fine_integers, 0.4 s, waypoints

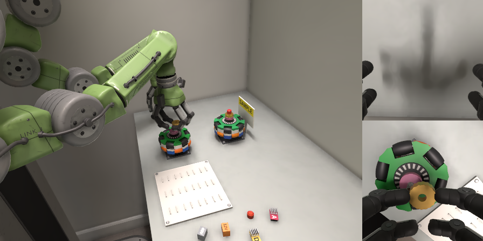R 382 90 109, 1 -1 -100, 74 -67 1, 23, tips 19 -19 131, 18 20 131, -18 13 128, -18 -13 128. L 396 337 75, 0 0 -100, -100 0 0, 113, tips 18 65 147, 18 -65 147, -18 -65 147, -18 65 146. Base. Camera 293 -544 513, 15 85 -51, 97 -24 -10
38218,9001,10925,28612,12681,72,2262,1850,-1912,13050,1842,1950,13064,-1842,1307,12846,-1842,-1305,12835,39624,33678,7503,22214,-22176,31,11340,1835,6479,14658,1842,-6461,14699,-1842,-6467,14686,-1842,6524,14640,0,0,0

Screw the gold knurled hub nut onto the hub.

37085,9991,10541,28454,13312,18,770,1850,-1543,12866,1842,1301,12791,-1842,1331,12853,-1842,-1333,12842,39631,33682,7502,22219,-22180,32,11382,1835,6467,14659,1842,-6438,14691,-1842,-6444,14678,-1842,6593,14633,-12,4,1
